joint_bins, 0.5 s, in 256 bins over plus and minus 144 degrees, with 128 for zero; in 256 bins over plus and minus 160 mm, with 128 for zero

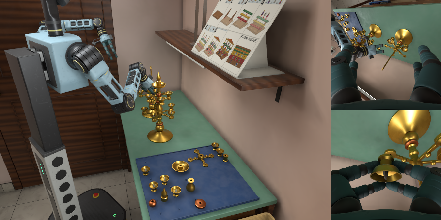R joints 24 8 -35 97 0 -88 -51, 554 -88 198, 52 -4 -85, 7 100 -1, 15, tips 19 -15 109, 19 16 109, -19 8 105, -19 -8 105. L joints 116 67 -111 103 132 -72 -95, 461 201 420, -1 -59 -81, 56 66 -50, 112, tips 19 66 131, 19 -66 131, -19 -66 131, -19 66 131. Torso joints 850. Base. Camera -369 -1130 782, 63 63 -45, 71 -71 -1

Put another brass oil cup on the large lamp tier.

131 126 128 121 129 131 128 1 128 128 128 128 128 128 128 128 128 128 128 128 128 128 128 128 128 128 128 255 128 128 128 128 128 128 128 128 128 128 128 128 128 128 128 128
